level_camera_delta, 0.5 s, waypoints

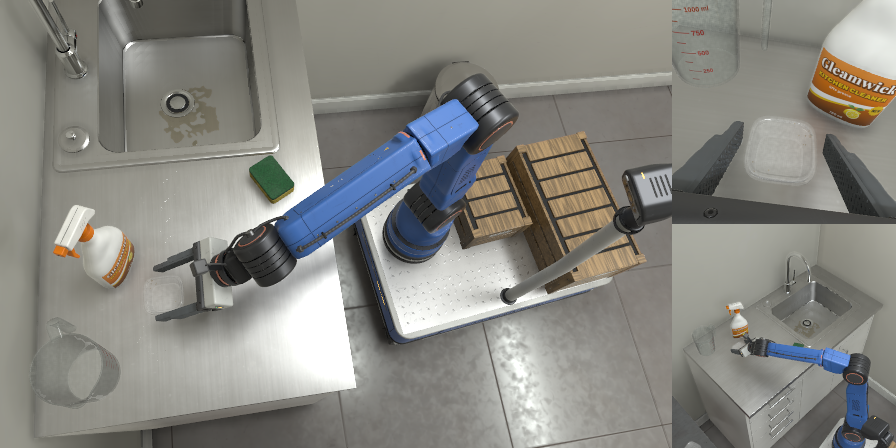R -249 1081 241, -77 63 -12, -15 0 99, 90. Camera 2037, 9 93 35, 100 -9 0

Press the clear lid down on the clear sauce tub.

R500503500500500500497
